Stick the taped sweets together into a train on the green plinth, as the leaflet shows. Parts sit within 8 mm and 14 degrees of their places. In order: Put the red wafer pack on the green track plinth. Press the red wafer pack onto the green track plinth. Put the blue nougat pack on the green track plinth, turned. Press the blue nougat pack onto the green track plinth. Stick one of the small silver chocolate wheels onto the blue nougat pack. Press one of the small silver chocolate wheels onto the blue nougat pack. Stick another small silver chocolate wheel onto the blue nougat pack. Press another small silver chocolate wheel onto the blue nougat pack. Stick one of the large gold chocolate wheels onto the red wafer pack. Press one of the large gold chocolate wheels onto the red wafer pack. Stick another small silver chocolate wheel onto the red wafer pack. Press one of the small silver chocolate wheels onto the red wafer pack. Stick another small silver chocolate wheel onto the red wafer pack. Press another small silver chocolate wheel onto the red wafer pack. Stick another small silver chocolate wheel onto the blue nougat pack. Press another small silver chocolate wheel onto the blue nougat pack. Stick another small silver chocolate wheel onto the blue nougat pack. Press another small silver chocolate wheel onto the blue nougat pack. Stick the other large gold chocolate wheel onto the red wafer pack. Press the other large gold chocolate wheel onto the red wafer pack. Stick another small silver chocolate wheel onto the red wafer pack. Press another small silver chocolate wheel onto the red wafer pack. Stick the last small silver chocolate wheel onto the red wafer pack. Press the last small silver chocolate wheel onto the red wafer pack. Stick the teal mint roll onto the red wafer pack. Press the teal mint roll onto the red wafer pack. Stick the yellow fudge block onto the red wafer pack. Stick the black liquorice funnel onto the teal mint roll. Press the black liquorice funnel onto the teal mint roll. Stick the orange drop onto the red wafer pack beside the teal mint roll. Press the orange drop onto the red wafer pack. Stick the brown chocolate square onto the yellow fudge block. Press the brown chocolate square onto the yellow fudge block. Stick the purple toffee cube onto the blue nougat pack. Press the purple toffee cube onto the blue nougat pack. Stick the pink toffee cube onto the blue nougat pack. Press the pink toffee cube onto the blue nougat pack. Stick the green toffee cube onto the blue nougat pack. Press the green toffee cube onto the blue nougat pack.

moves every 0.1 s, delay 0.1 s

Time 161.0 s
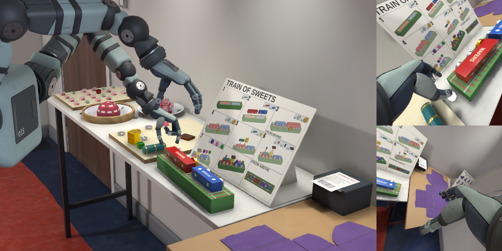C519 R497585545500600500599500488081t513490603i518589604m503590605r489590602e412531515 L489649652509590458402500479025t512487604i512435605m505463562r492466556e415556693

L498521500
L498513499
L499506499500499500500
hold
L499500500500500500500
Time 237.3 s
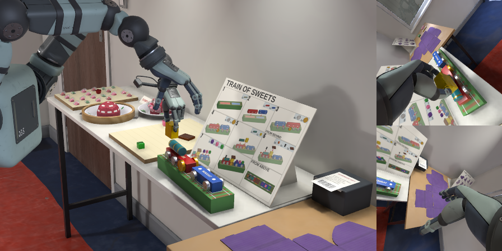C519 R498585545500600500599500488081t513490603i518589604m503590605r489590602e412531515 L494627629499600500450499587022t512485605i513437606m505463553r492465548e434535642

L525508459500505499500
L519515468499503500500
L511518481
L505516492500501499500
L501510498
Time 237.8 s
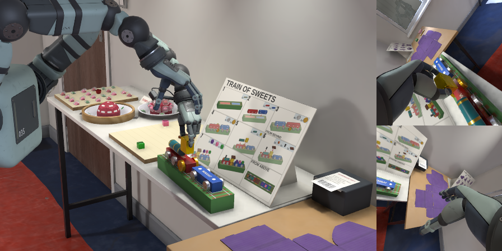C519 R498585544500600500599500488081t513490603i518589604m503590605r489590602e412531515 L505633613499600500455500589022t512485605i513437606m505463553r491464547e443542635

L499504499
hold
L499500500
hold
hold
hold
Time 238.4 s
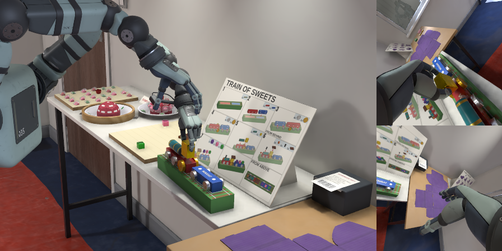C519 R497585544500600500599500488081t513490603i518589604m503590605r489590602e412531515 L505635612500600500456500590022t512485605i513437606m505463553r491464547e444544634

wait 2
L499503501500499499500
L499506502500498498500
L498508502
L498507501501499499500
L499506501
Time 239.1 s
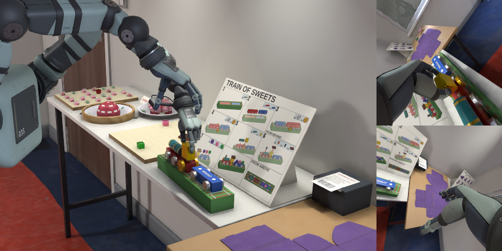C519 R497585545500600500599500488081t513490603i518589604m503590605r489590602e412531515 L505637613502600500454500589022t512485605i513437606m505463553r491464547e445545634

L499504500
L499502500
hold
hold
L499501499t501494499i501506499
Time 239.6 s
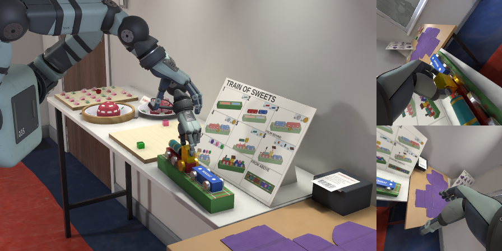C519 R497585545500600500599500488081t513490603i518589604m503590605r489590602e412531515 L505640613502600501454500589023t512485605i513437606m505463553r491464547e446546634

Lt501500500i500501500
L499501500t500501500i500499500
L499501500i500499500
Lt500501500i500499500
Li500499500
Lt500505500i500495500
L499497500t500505500i500494500m500501504r500501504
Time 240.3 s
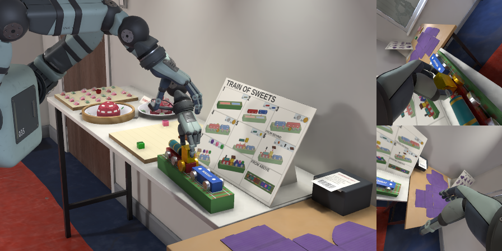C519 R497585545500600500599500488081t513490603i518589604m503590605r489590602e412531515 L505640613502600501454500589026t512487605i513435606m505463553r491464547e446546634

L499488500t500504500i500496500m500501506r501502505
L499479502t500501500m500501506r501502506
L497477513m500500505r500501505
L495481528500499500500t501497500i500501500m500500504r500500504
L495486543500496500500t500495500i500504500
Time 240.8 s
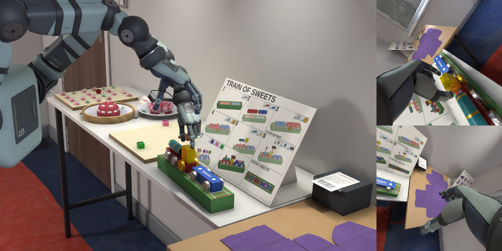C519 R497585544500600500599500488081t513490603i518589604m503590605r489590602e412531515 L505633617502600501454500589032t512491605i513430606m505464560r492466554e443543635

L495491552500493501500i500508500
L495496556501491501500t500496500i500506500
L496499557501490501500t500496500i500505500
L497501558501489501500t500496500i500504500
L499503558501488501500t500496500
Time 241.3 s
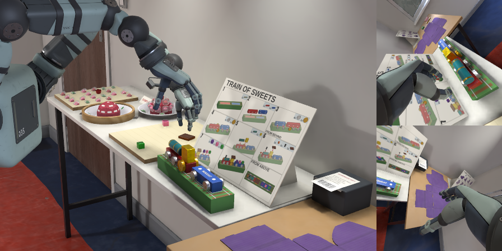C519 R497585545500600500599500488081t513490603i518589604m503590605r489590602e412531515 L502630645500600502442499581022t512485605i513438606m505464562r492466555e439540648

L501506558501487501500t500496499i500506499
L504508557500486501500t500498500i500500499
L509510555500484500500i500499500
L513512554500483500500
L519515550500482499500
